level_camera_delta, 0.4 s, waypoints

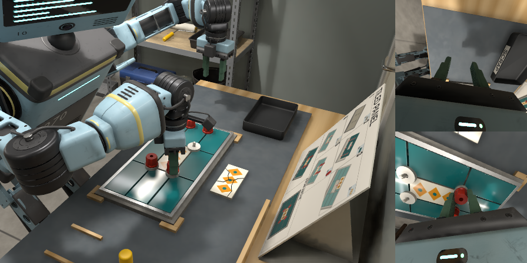R -38 603 751, 0 100 0, 13 0 -99, 28. L 74 544 1159, 1 100 0, 86 -1 -51, 47. Base. Camera 666, 2 55 83, 100 -4 0

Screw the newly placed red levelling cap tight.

R500501500500595500472 L500500500 B500500500
